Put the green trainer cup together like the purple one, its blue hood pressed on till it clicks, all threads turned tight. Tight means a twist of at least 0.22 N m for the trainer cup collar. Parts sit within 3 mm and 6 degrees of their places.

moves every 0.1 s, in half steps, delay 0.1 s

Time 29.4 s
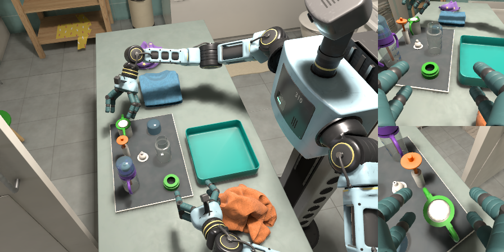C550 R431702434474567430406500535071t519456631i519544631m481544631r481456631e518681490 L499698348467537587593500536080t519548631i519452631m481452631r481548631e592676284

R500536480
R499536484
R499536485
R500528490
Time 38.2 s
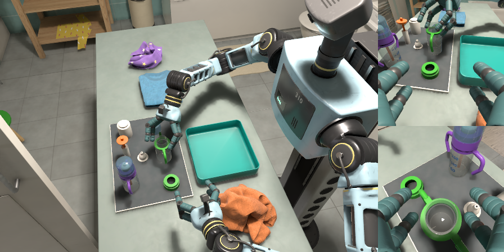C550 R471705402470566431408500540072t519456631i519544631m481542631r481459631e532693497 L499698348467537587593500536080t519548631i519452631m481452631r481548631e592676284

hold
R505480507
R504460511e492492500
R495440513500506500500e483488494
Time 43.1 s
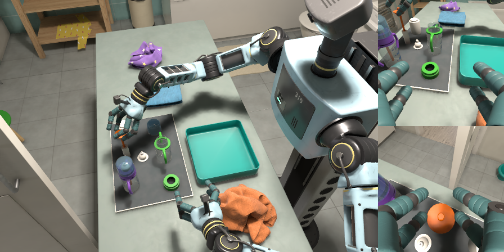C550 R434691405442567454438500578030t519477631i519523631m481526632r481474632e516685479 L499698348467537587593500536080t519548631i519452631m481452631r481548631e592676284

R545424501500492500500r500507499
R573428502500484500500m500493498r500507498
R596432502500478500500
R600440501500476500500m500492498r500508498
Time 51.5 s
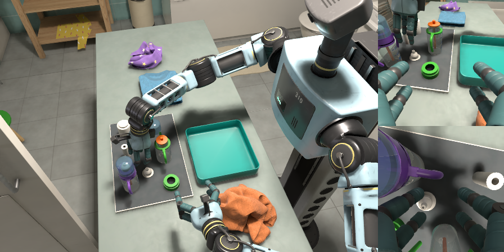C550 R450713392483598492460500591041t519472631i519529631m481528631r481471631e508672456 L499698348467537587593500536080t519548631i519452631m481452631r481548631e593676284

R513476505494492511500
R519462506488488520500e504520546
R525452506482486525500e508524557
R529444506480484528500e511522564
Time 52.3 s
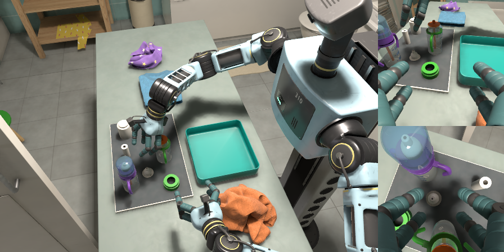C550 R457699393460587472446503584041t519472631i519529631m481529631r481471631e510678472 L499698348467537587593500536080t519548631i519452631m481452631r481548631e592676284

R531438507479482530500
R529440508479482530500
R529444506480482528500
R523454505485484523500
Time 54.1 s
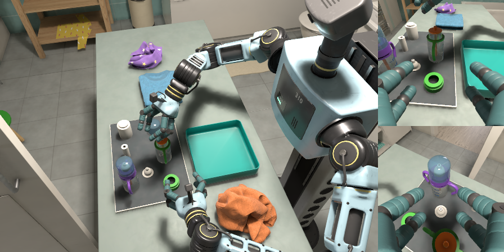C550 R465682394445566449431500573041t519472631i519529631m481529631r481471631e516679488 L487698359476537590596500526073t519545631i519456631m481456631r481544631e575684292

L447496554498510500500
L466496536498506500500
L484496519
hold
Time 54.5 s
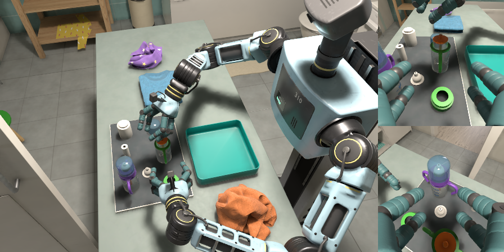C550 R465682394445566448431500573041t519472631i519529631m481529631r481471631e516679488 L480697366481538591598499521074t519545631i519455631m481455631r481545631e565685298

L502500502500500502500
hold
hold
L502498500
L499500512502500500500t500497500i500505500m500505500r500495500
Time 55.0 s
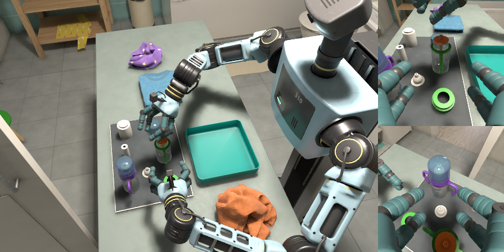C550 R465682394445566448431500573041t519472631i519529631m481529631r481471631e516679488 L479697367481538591598500521074t519545631i519455631m481455631r481545631e564685299

L495504532506500501500t500485499i500524498m500524498r500476498
L488508563510500502500t500495500i500509500m500509500r500491500
L480510594514500503500t500502500i500496500m500496500r500504500
L479526606518500504500
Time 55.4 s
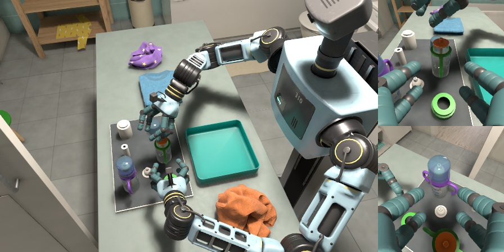C550 R465682394445566449431500573041t519472631i519529631m481529631r481471631e516679488 L478698373481534592598500521053t519537631i519468631m481468631r481532631e561688303

L481558598522500505500
L486578575522498505500
L491580549517498506500e500548567
L494566536513500507500e510566605
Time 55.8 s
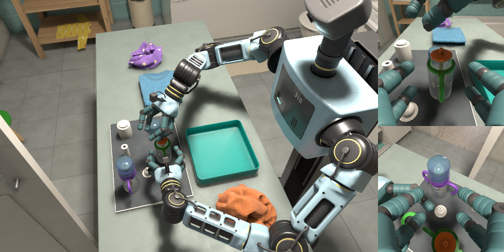C550 R465682394445566448431500573041t519472631i519529631m481529631r481471631e516679488 L474706388481524595598499520067t519542631i519458631m481458631r481542631e559694312

L496558530507498504500e517576649
L501546525505498497500e515558628
hold
L503512505
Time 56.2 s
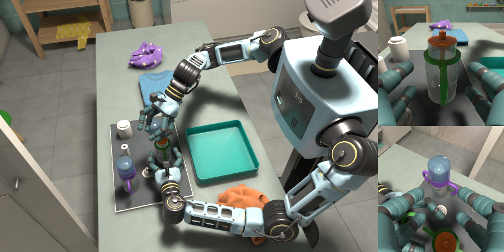C550 R465682394445566448431500573041t519472631i519529631m481529631r481471631e516679488 L473716394480517596598500521067t519542631i519458631m481458631r481542631e561705334

hold
hold
hold
L502498502498498500500
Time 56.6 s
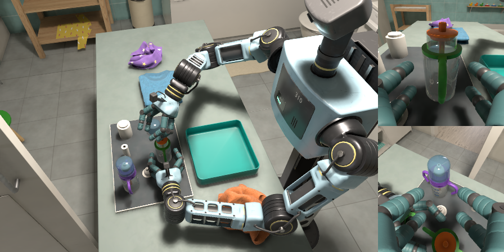C550 R465682394445566448431500573041t519472631i519529631m481529631r481471631e516679488 L473717394480517596598499521067t519542631i519458631m481458631r481542631e561706335

L502498509492496498500
L501496516486492499500
L499494524480490498500
L498494530478488497500
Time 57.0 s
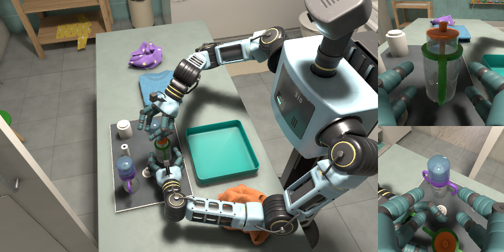C550 R465682394445566448431500573041t519472631i519529631m481529631r481471631e516679488 L473717396477522595597499524067t519542631i519458631m481458631r481542631e562706334

L495496532
L495502532490496498500
L497502522496498499500
hold
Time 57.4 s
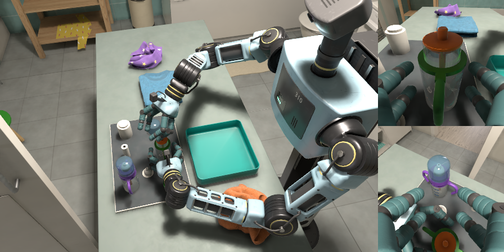C550 R465682394445566448431500573041t519472631i519529631m481529631r481471631e516679488 L472717401473531591596500528067t519542631i519458631m481458631r481542631e562706335

hold
hold
hold
Le493490478
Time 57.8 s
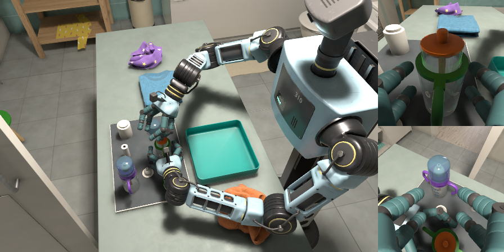C550 R465682394445566448431500573041t519472631i519529631m481529631r481471631e516679488 L472717402473532591596500529067t519542631i519458631m481458631r481542631e562706336

Le486478452
Le479466434
Le476460431
Le473454437
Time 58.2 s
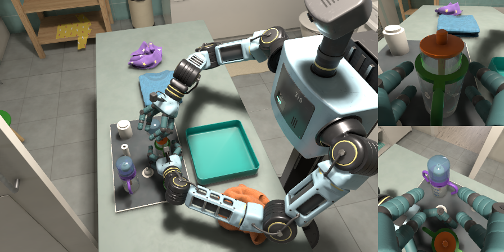C550 R465682394445566448431500573041t519472631i519529631m481529631r481471631e516679488 L472717402473532591596500529067t519542631i519458631m481458631r481542631e559701326

Le475456447
hold
L502500498
hold
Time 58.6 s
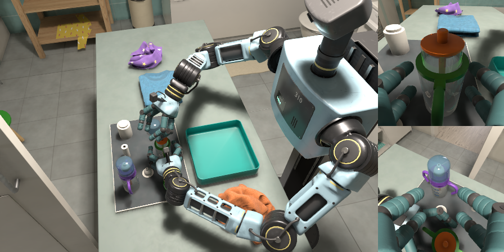C550 R465682394445566448431500573041t519472631i519529631m481529631r481471631e516679488 L472718402473532591596500529067t519542631i519458631m481458631r481542631e556696320

hold
L502498500t500495500i500505500m500505500r500495500
Lt500499500i500502500m500502500r500498500
Lt500493499i500511499m500511499r500489499
Lt500495500i500505500m500505500r500495500
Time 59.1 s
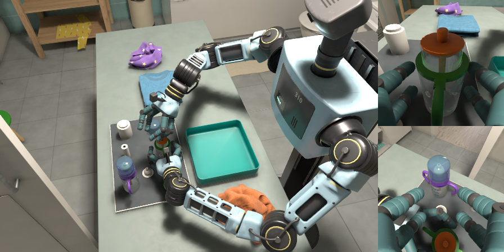C550 R465682394445566448431500573041t519472631i519529631m481529631r481471631e516679488 L472718402473531591596500529062t519539631i519461631m481461631r481539631e556696319

Lt500495500i500505500m500505500r500495500
Lt500498500i500503500m500503500r500497500
Lt500493499i500513498m500512498r500488498
Lt500486497i500522495m500521495r500478495
L504498501t500484496i500526493m500525493r500474493
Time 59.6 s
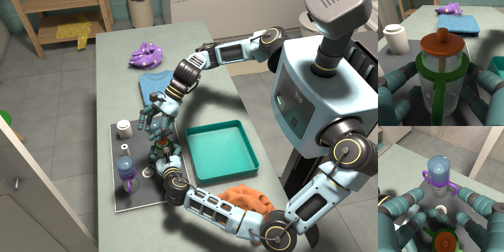C550 R465682394445566448431500573041t519472631i519529631m481529631r481471631e516679488 L472718402473531591596500529049t519533631i519467631m481468631r481533631e556696319

L509492508m500524494
L515488517i500524494m500523494r500476494
L524488530t500487497i500523494m500522494r500478494
L530494539t500487498i500522495m500521495r500478495e503502497
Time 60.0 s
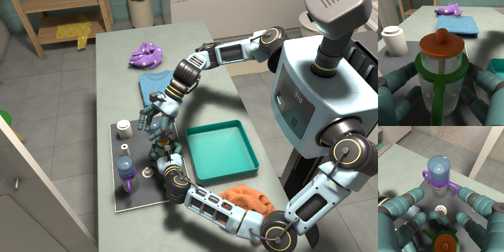C550 R465682394445566448431500573041t519472631i519529631m481529631r481471631e516679488 L473717404473532591596500529048t519532630i519468631m481468631r481532631e556696319

L529502535r500479495e502504500
L520508523t500488498e502504502
L512508511
hold
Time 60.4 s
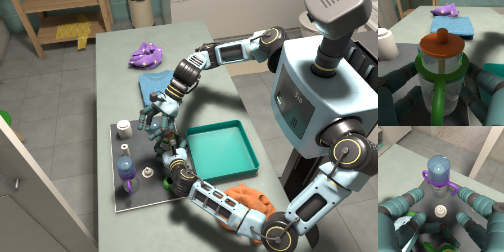C550 R465682394445566448431500573041t519472631i519529631m481529631r481471631e516679488 L477717409473532591596500529049t519533630i519468631m481468631r481532631e557697319

L504500501
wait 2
Lt500494499i500511498m500511498r500489498
Lt500501500i500499500m500499500r500499500
L502500500t500502500i500498500m500498500r500502500
Lt500504500i500496500m500496500r500504500
Lt500507500i500493500m500493500r500508500
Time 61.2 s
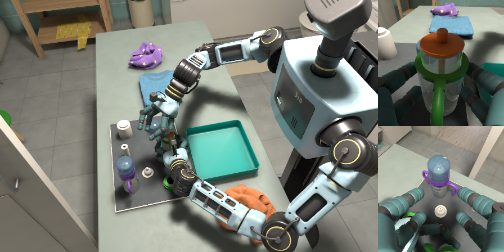C550 R465682394445566448431500573041t519472631i519529631m481529631r481471631e516679488 L477718409473531591596500529053t519535630i519465631m481466631r481534631e557697319

Lm500493500
Li500496500m500495500
Lm500498500r500502500
hold
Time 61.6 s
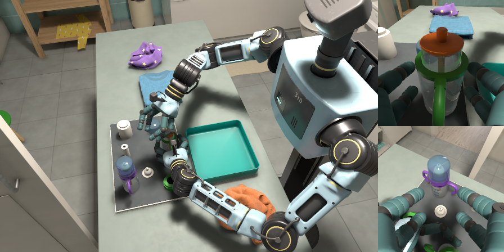C550 R465682394445566448431500573041t519472631i519529631m481529631r481471631e516679488 L477718409473531591596500529065t519541630i519459631m481459631r481541631e557697319

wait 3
L504496489
L511488470
L517476450
L521464439
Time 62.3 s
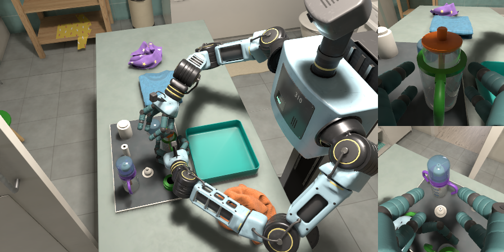C550 R465682394445566448431500573041t519472631i519529631m481529631r481471631e516679488 L478716405473532591596500529065t519541630i519459631m481459631r481541631e559696316

L524454425t500500501
L528450408498502500500
L532452388496502499500
L537460377
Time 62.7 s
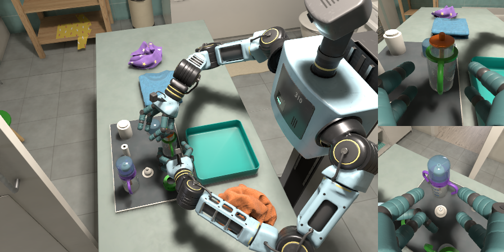C550 R465682394445566448431500573041t519472631i519529631m481529631r481471631e516679488 L482709393473532591596501529066t519541631i519459631m481459631r481541631e563694308

L538464371496502499500
L539466369496504499500
L538464371497504497500
L537462375497504497500
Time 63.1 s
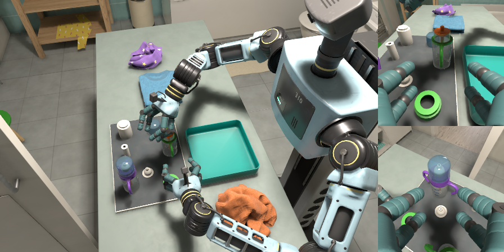C550 R465682394445566448431500573041t519472631i519529631m481529631r481471631e516679488 L489703368474535590596501528065t519541631i519459631m481459631r481541631e576686294

L532464390496502499500
L525472411
L517480442
L511490470
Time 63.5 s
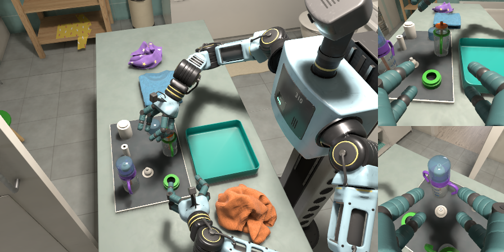C550 R465682394445566448431500573041t519472631i519529631m481529631r481471631e516679488 L493698353474537589596501527065t519541631i519459631m481459631r481541631e582681289

hold
L502498498
hold
hold
R497520495503502497500
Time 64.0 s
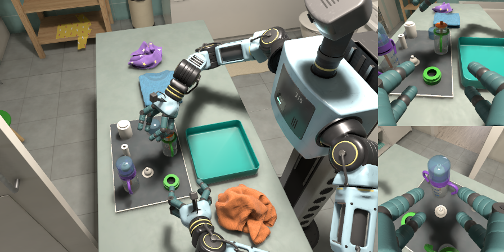C550 R465682394445566448431500573041t519472631i519529631m481529631r481471631e516679488 L494697350475537589596501527065t519541631i519459631m481459631r481541631e583680287

R490542490508504491500
R481574482514508485500
R474596478517510479500
R473610474520512476500
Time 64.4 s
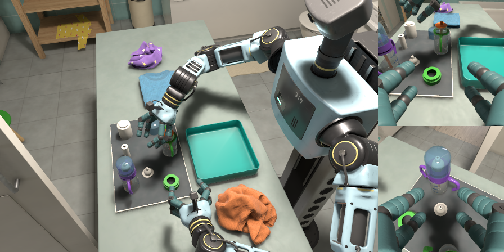C550 R462693391449573455434500575041t519472631i519529631m481529631r481471631e515681483 L494697350475537589596501527065t519541631i519459631m481459631r481541631e583680287

R473610474522512476500
R478592477518510481500e495514440
R485570484513506486500
R493540492508504491500
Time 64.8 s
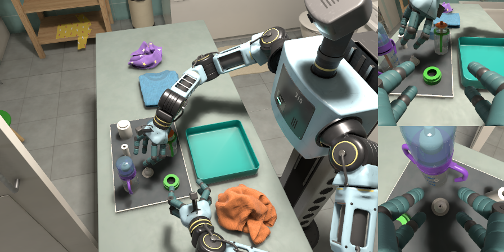C550 R457710387457584466439500579041t519472631i519529631m481529631r481471631e513683473 L494697350475537589596501527065t519541631i519459631m481459631r481541631e583680287

hold
R500502502
hold
hold
R498512500
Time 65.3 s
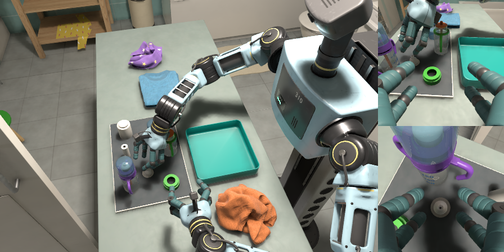C550 R457712387458585468439500579041t519472631i519529631m481529631r481471631e513683471 L494697350475537590596501527065t519541631i519459631m481459631r481541631e583680287

R497526497
R495536497
R495536495
R497536497
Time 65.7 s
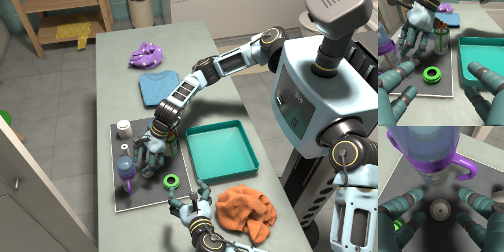C550 R456717386458585468439500580041t519472631i519529631m481529631r481471631e514685470 L494697350475537590596501527065t519541631i519459631m481459631r481541631e583680287

R497536497
R496534499
R497530497
R498520500
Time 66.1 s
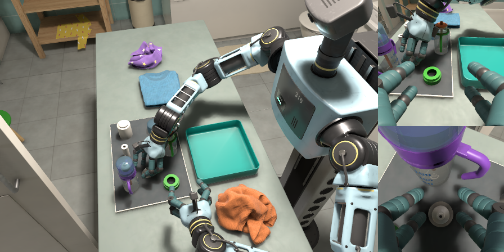C550 R455723385458585468439500580041t519472631i519529631m481529631r481471631e515686470 L494697350475537590596501527065t519541631i519459631m481459631r481541631e583680287

R500510500
hold
hold
hold
Rt500511500i500489500m500489500r500511500
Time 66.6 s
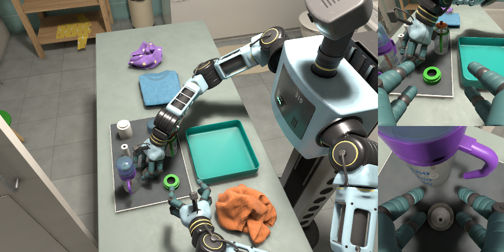C550 R455725385458585468439500580041t519472631i519529631m481529631r481471631e515687469 L494697350475537590596501527065t519541631i519459631m481459631r481541631e583680287

Rt500504499i500494499m500494499r500506499
Rt500503500i500497500m500497500r500504500
Rt500504500i500495500m500495500r500505500
Rt500504500i500496500m500496500
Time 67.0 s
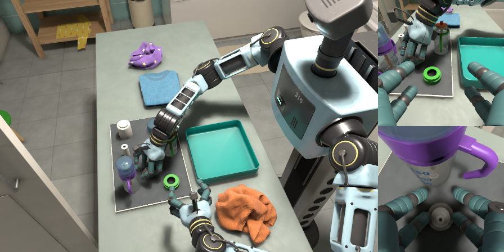C550 R455725385458585468439500580028t519478631i519522631m481522631r481478631e515687469 L494697350475537590596501527065t519541631i519459631m481459631r481541631e583680287

Rt500504500i500496500m500496500
Rt500503499i500495498m500494498r500507498
Rt500508497i500486495m500485495r500516494
Rt500513495i500479491m500476490r500524490
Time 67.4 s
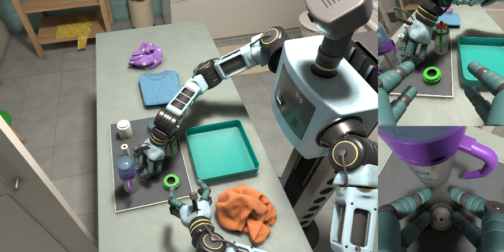C550 R455725385458585468439500580014t519484630i519514629m481520631r481481631e515687469 L494697350475537590596501527065t519541631i519459631m481459631r481541631e583680287

Rr500523489
R502488502t500505498i500492496m500478491r500521490
R502468502t500491504i500514506m500498500r500501500
R507440508498500500500r500500501
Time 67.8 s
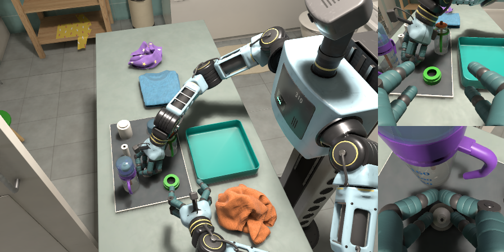C550 R455724385458585468439500580000t519491627i519504625m481519631r481482630e515686469 L494697350475537590596501527065t519541631i519459631m481459631r481541631e583680287

R513414515t500493503m500497500
R524398532m500496500r500503500e488476526
R533388544500498500500m500496500e490474535
R543390556m500495499r500504499
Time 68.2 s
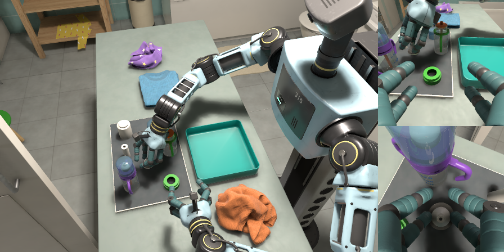C550 R458707389458585467439500579018t519483631i519517631m481520632r481480632e513682474 L494697350475537590596501527065t519541631i519459631m481459631r481541631e583680287

R550396564r500505499
R548412564
R542432554500498498500r500506498
R529456537m500494498r500506498
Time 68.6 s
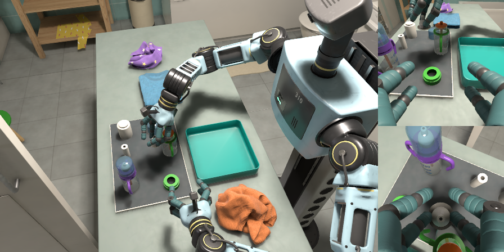C550 R466692399458584467438500579018t519483631i519517631m481519632r481480632e513678483 L494697350475537590596501527065t519541631i519459631m481459631r481541631e583680287

Rr500507498
R506492510
Rm500493498r500507498
R502498502
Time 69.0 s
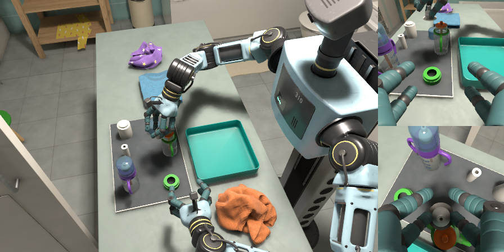C550 R467689401459585467438500578018t519483631i519517631m481519632r481481632e513677484 L494697350475537590596501527065t519541631i519459631m481459631r481541631e583680287

Rr500508497
R509500508m500492497
R519502518r500508497
R530508531r500508497
R538512541502500500500r500509497
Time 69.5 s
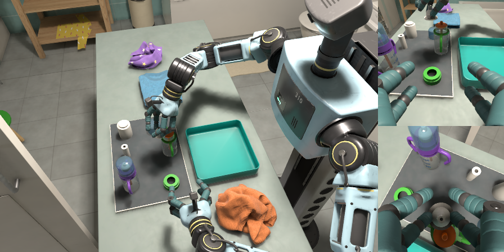C550 R469689403459585467438500578018t519483631i519517631m481519632r481481631e514677487 L494697350475537590596501527065t519541631i519459631m481459631r481541631e583680287

R536518541m500491497
R525522528
R512524513r500509497
R505524505m500490497r500510497
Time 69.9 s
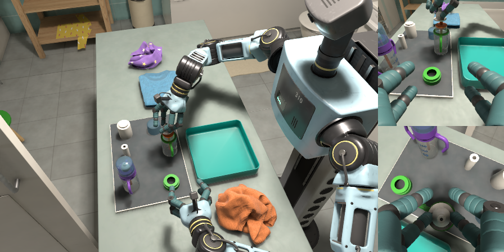C550 R474692409458585467438500578018t519483631i519517631m481519631r481481631e518678493 L494697350475537589596501527065t519541631i519459631m481459631r481541631e583680287

R502518502
hold
Rm500489496
Rr500511497
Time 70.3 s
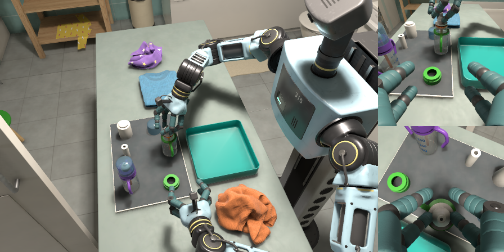C550 R474695409458585467438500578018t519483631i519517631m481519631r481481631e519679494 L494697350475537590596501527065t519541631i519459631m481459631r481541631e583680287

hold
Rm500489496
Rr500512497
Rt500493500i500507500m500495497r500505497
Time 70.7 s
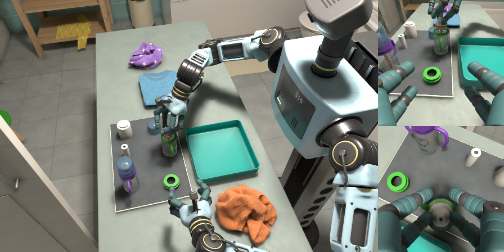C550 R474695409458585468438500578018t519483631i519517631m481519631r481481631e519679494 L494697350475537590596501527065t519541631i519459631m481459631r481541631e583680287

R502500500t500486500i500514500m500504498r500496498
R500500500m500506498r500494498
Ri500508500m500508499r500493499
Rm500508501r500492501
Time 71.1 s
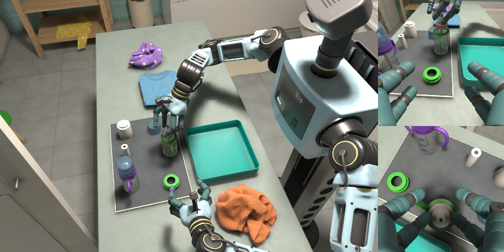C550 R474696409459585468438500578043t519470631i519529631m481523629r481477630e519679494 L494697350475537590596501527065t519541631i519459631m481459631r481541631e583680287

R502500500m500507502r500493501
hold
hold
hold
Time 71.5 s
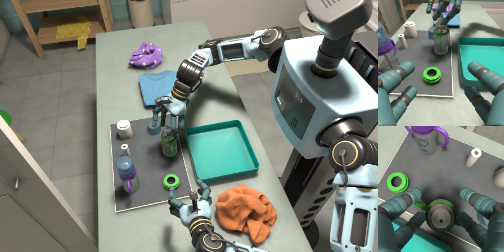C550 R474696409459585468438500578046t519469631i519530631m481530631r481470631e519679494 L494697350475537590596501527065t519541631i519459631m481459631r481541631e583680287

hold
R505478503t500493500i500508500m500508500r500492500
R508458502e490492490
R511444486503498497500e475486466
R510446463508496493500
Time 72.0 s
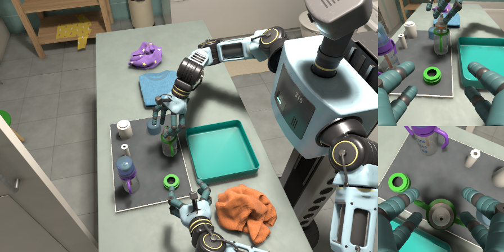C550 R474693409459585467438500578056t519464631i519536631m481536631r481464631e518678493 L494697350475537589596501527065t519541631i519459631m481459631r481541631e583680287

R511462429516490485500
R513484403523486478500e441452385
R514516390526484475500e451454377
R515544393526482475500e465456386
